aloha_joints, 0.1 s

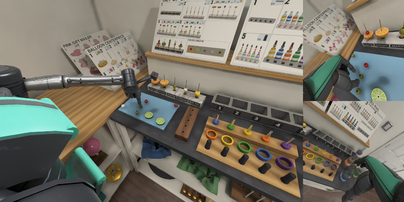R joints 71 56 -41 132 61 -103 58, 441 -177 281, 0 0 -100, 100 0 0, 96, tips 15 -12 123, 21 106 124, 4 106 125, -13 107 122, -28 104 102. L joints 94 91 -104 115 43 -70 98, 449 475 74, 7 -4 -100, -53 -85 0, 12, tips 15 -28 125, 16 -66 126, 6 -43 75, -10 -40 66, -22 -39 60. Torso joints 236. Base. Head 41 35. Camera 125 57 516, 53 53 -66, 65 -76 -9
[1.635, 1.583, -1.821, 2.015, 0.744, -1.215, 1.712, 0.12, 0.015, -0.028, 0.125, 0.016, -0.066, 0.126, 0.006, -0.043, 0.075, -0.010, -0.040, 0.066, -0.022, -0.039, 0.060, 1.245, 0.979, -0.721, 2.305, 1.066, -1.795, 1.018, 1.00, 0.015, -0.012, 0.123, 0.021, 0.106, 0.124, 0.004, 0.106, 0.125, -0.013, 0.107, 0.122, -0.028, 0.104, 0.102, 0.236, 0.000, 0.000, 0.000, 0.713, 0.617]

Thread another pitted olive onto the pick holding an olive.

[1.628, 1.571, -1.825, 2.002, 0.742, -1.208, 1.717, 0.12, 0.015, -0.029, 0.124, 0.015, -0.066, 0.126, 0.006, -0.043, 0.074, -0.010, -0.040, 0.067, -0.021, -0.039, 0.060, 1.246, 0.978, -0.721, 2.305, 1.066, -1.795, 1.018, 1.00, 0.015, -0.012, 0.123, 0.021, 0.106, 0.124, 0.004, 0.106, 0.125, -0.013, 0.107, 0.122, -0.028, 0.104, 0.102, 0.236, 0.000, 0.000, 0.000, 0.712, 0.617]
